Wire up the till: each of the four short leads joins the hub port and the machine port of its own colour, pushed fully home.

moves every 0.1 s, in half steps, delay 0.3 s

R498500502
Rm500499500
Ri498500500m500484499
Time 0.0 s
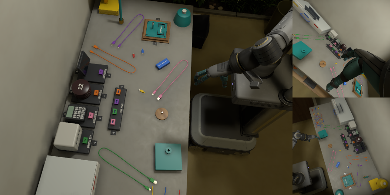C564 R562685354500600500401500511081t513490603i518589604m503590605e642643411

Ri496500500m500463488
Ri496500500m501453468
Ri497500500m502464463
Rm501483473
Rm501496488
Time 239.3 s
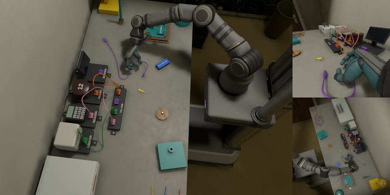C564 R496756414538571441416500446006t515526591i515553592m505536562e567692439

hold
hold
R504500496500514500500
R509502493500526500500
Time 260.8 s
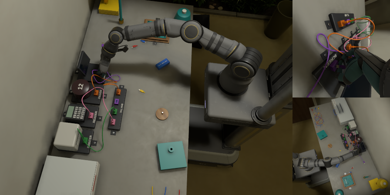C564 R452755408454586522487518402000t513529591i519546592m506538553e551696419

hold
hold
hold
hold
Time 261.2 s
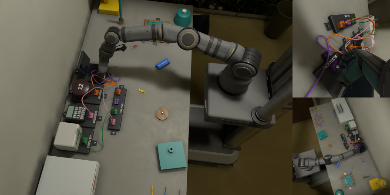C564 R452755408459588526488523403000t513529591i519546592m506538553e549698414

hold
R504482500500504498500
R510464501500508494500
R531450506495522486500
R551448510490536477500
R579450512485550467500t503511494
R603458510481558461500t503513493i498489493
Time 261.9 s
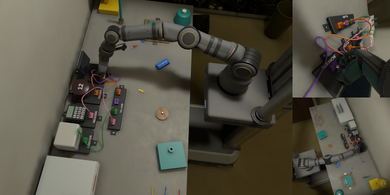C564 R453752408461588526487523404000t513529591i519546592m506538553e549697414

R619466502475562460500t504515492i499487491
R626478498471564462500t505517491i500486490
R626488490465566465500t505518489i502484488
R623498486463566469500t505520488i503482487e587426529
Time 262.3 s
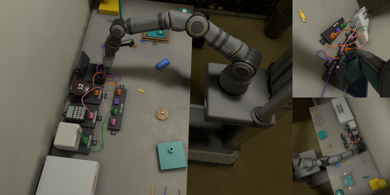C564 R465745409483595526466519408000t512529591i518546592m506538553e555684419

R617508482460566473500i504482487
R609516481460566475500
R599524480458566479500
R589532481456566482500t504519489i503484488
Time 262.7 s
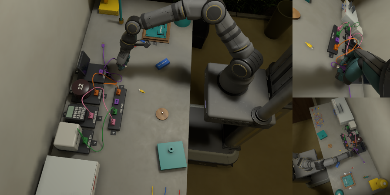C564 R483743407504599513442513420001t512529591i516546592m506538553e568669424

R575538484457566486500t504516491i503486491
R561544489457566488500t504515492i503487491m500500499
R542550495457564489500t503511495i502491495
R522554498457562491500t503510495
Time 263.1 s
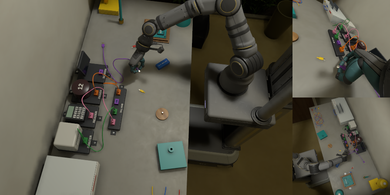C564 R501747403516597484416505446000t512529591i516546592m506538553e580662427

R506554502459560495500
R498554504462554497500t503510495i496493495
R498554504468546499500
R500552504476536500500
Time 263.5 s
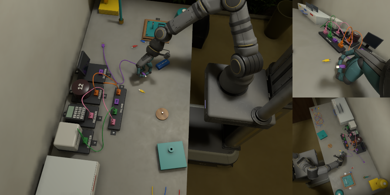C564 R507754401511590457403501477000t512530591i522545592m506538552e587663434

R500538502i501490494m500500501
R500524500492512501500
hold
hold
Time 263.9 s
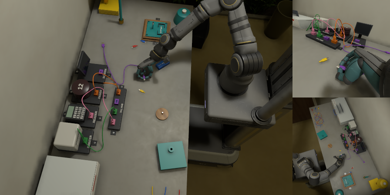C564 R506762401500581441400500501001t512530591i515548592m506538552e590674445

R500500500
hold
Rt501507497i501492496
R498498502t500502499i500497499
R498496502t500499500i500501500
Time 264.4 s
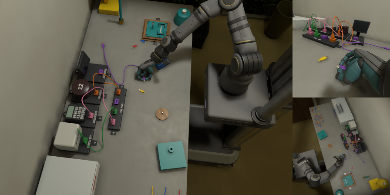C564 R506764401497580440400500504001t513530591i516547592m506538553e592679448

Rt500499500
R498496502t500498500i500502500
R500486504496500500500t500498500i500502500
R501474508490500501500t501496499i500503499
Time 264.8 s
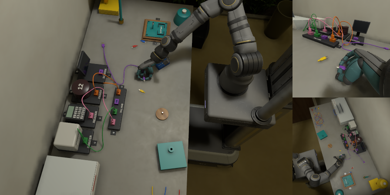C564 R506764401497580440400500504003t512528591i516549593m506538553e592679448

R502460522482500501500t501497499i500503499
R501456534478500502500t501500500i499503499m500499504
R502466546480500500500t501501501i499501500m500500505
R502480546486500499500m500500505
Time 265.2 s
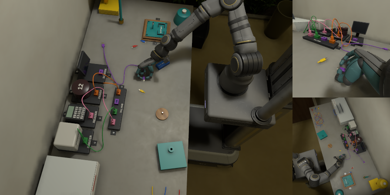C564 R506762402497578437400500504007t513525590i516551592m506538553e592678448

R503492534t501501500m500500505
R502498520496500500500
Rm500499503
hold
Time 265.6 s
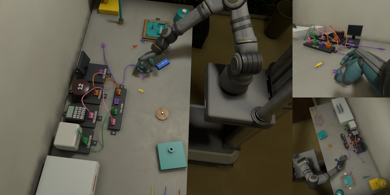C564 R507756408497572430400500505008t514526591i515553592m506538558e596677448

Rm500499502
hold
hold
hold
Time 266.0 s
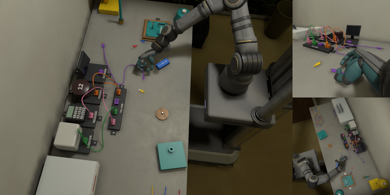C564 R507756409497571429400500504006t514526591i515553592m506537562e596677449

hold
R495508482500496500500
R493518468500492500500
R493530458500488500500
R493538462500486500500
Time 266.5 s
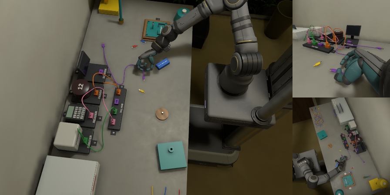C564 R507756410497571429400500504006t514526591i515553592m506536563e596677449

R496538474
R497532486
R498524494
R500518498
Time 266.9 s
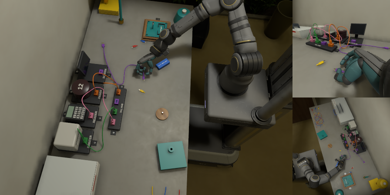C564 R506759405500571429400500500006t514526591i515553592m506536563e593680449

hold
Rm499500500
hold
hold
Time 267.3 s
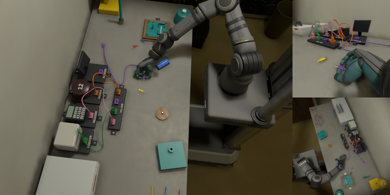C564 R506764403502571429400500497006t514526591i515553592m506536562e590684450

hold
Rt500499500i499500499
Rm500500502
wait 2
Rt500500501m500501502
Ri499500501
Rm500501503
hold
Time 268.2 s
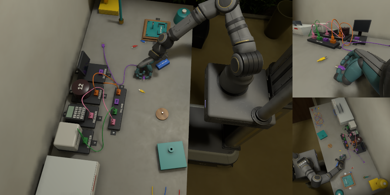C564 R506764403502571430400500497006t515526591i515553591m505537562e590684450

Rt499500500m500500502
Rt499504500i500495500m500500501
hold
Rt500499500i501495500
Ri501495500
Rt500504498i501496498m500500499
R500504500t501512494i502490494m500500498
Rt502519489i503486489m500500497
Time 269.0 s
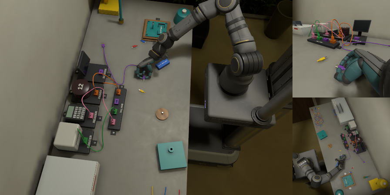C564 R506764403502571430400500497003t515527591i515549592m505537562e590684450

Rt501519489i502485489
Rt501520489i502484489m500500497
hold
Rm500500497
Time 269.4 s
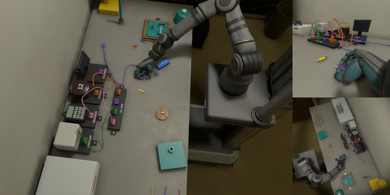C564 R506765403502571430400500497002t516527590i517547591m505537560e590684450

Rt502519489
hold
Rm500500498
hold
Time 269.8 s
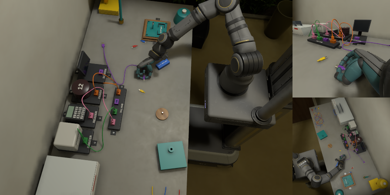C564 R506765403502571429400500497002t515528590i516547592m505537557e590684450

R498486500
R498460500m500501498
R492420501506492500500
R488382501516482501500t501514492i502487491
R478358498528468504500t501512494i502489493m500500499
R467348495541456505500t501514492i502487491
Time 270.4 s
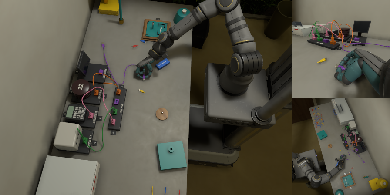C564 R506762403502571429400500497002t515528591i516547592m505538554e591683450

R457354493547448508500t502516491i502486489
R449364494549444510500t502518490i503484488
R444382497549442512500t502518489
R438398499549442514500t502514492i503487491
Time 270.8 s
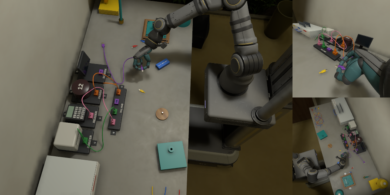C564 R503744403510579439401500484002t515528590i516547592m505538552e590667439

R434418499550440518500t501510495i502491494
R430434500548440520500t501509496
R426450500546442524500t501511494i502490493
R424466500546442526500t501513493i502488492
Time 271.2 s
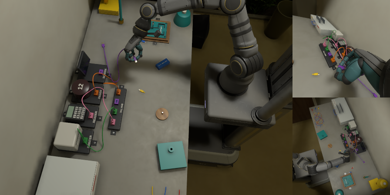C564 R494724404519594471413503451002t515528590i515547592m505538552e583660428

R424482502544442528500t502515492i502486491
R422496502543442531500t502517491i500485489
R422514502541442535500t503518489i502483487
R424528504539444537500
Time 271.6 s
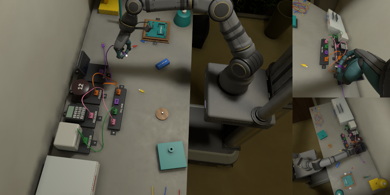C564 R482716405512599500432508427002t515528590i518547592m505538552e572664423

R428546504537444541500
R430560506534444543500i504484488
R434576505530444548500t502517490
R438592507528444550500t502518489i504483488
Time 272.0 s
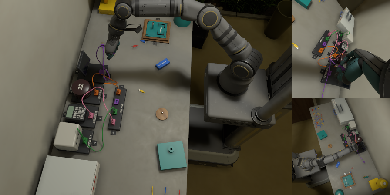C564 R470718406490597522455516412002t515528590i516547592m505538552e562671418

R449604508522446550500
R456610506518450551500
R466606507511462539500
R476594504506476526500
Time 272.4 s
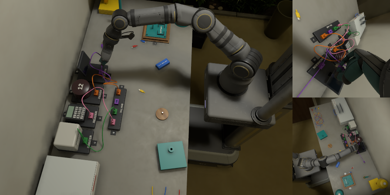C564 R460728407464588530475521406002t515528590i515547592m505538552e559677419

R484568501i504484488
R492540501t502514492i503487491
R498518500500498502500t501509496i502491495
Rt501508496i502492495
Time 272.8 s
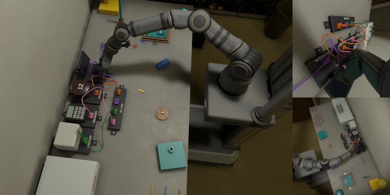C564 R453746407438575525492525404002t515528590i515547592m505538552e558686425

hold
hold
hold
hold
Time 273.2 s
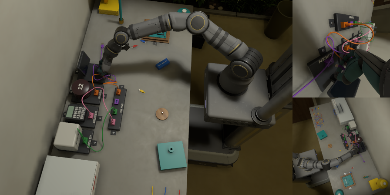C564 R452749407437574524493525404002t515528590i517547592m505538552e557689426

hold
R500506502498498502500
R498512502494496502500
R498520502492494503500
R498520500490492505500t500510496i500491495
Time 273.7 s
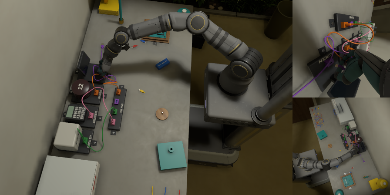C564 R452749407437574524493525404002t515528590i517547592m505538552e557689426

R500516500
hold
hold
hold
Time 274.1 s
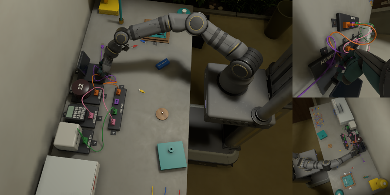C564 R452752407435573519496522402002t515528591i515547592m505538552e557692427

hold
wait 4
R500504500503496492500
R500508500507494485500
R500510498
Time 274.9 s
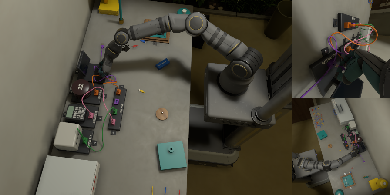C564 R452753407434573517497520402002t514528591i515547592m505538552e557693428

R500508498
R500506500
R498504500
R498502500500500502500
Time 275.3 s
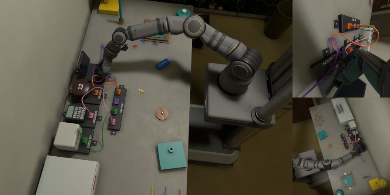C564 R452754407438576518500523403002t514528591i515547592m505538552e555695426

R498502500500500506500
R502502500501498516500
R504502498502496524500
R506502498502496526500t502511495i502490494
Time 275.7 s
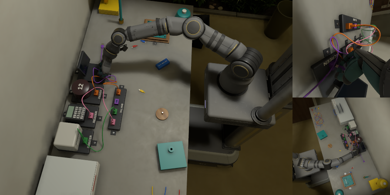C564 R451755407438576518501523403002t514528591i515548592m505538552e554695425

R506502498498498522500t502513494i502488493
R504502500484498521500t503515492i503486491
R504504504468500521500t503516491i503485490
R507506507454500524500t503518490i502483488
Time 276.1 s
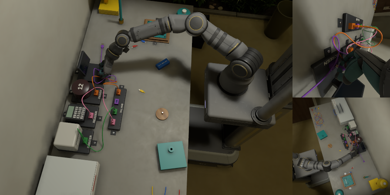C564 R451755407431570518500524403002t514529591i515548592m505538552e557694429

R505504510450500526500t504520488i504482486
R505504508462500521500
R502504506i504481486
hold
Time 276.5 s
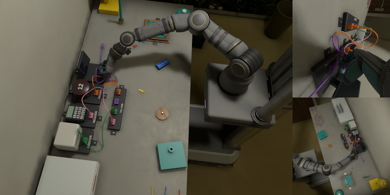C564 R452754407422562507497509400001t512529590i515548593m505538552e562699436

hold
hold
hold
hold
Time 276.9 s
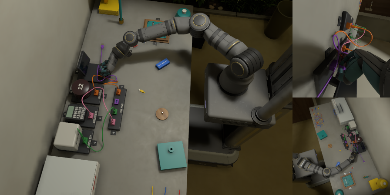C564 R452754407417556500497496400001t512529590i515548593m505538552e566708441

R500496502
R500490502
R500490500507500491500
R498492498515500483500t504516491i503484489
R496494496522500476500t503511494i502488492
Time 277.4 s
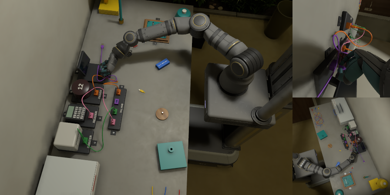C564 R452754408417556500497495400001t513529591i516548593m505538552e566708441

R496496496526500472500t503509496i502489494
R496496498526500472500
R496496498526500472500t502510495
R496496496526500472500
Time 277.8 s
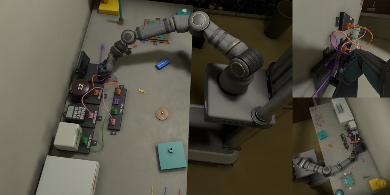C564 R452753407421562503497501400001t513529591i516548593m505538552e564703438

R496496496526500472500
R498498498520500478500
hold
R500498500
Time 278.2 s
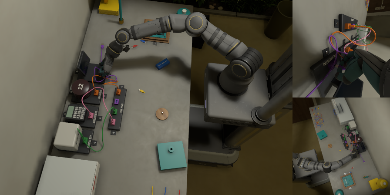C564 R452754407433573513499517401001t514529591i515548593m505538552e558696431

hold
hold
hold
hold
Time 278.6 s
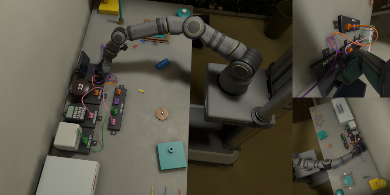C564 R452754407438577518501524403001t514529591i515548593m505538552e555695425

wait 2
R500502502491508507500
R500504504481514514500
R502504504481516514500
R502504502
R500502500
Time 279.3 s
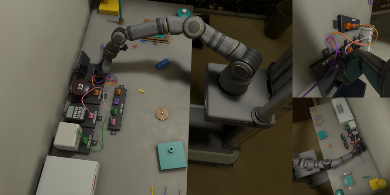C564 R452754407438576518499522402001t514529591i515548593m505538552e555694425

R498502500
R498502500500500504500t502511494i502489493
R498500500501498508500t502510495
R502502500501498516500
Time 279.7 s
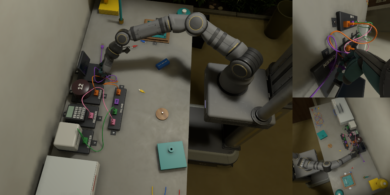C564 R452754407435574516492515401001t514529591i515548593m505538552e558695429

R504502500502496522500t502511494
R506502498502496522500t503513493i499488492
R506504498498498520500t503515492i499486491
R504504500483498517500t503517491i500484489
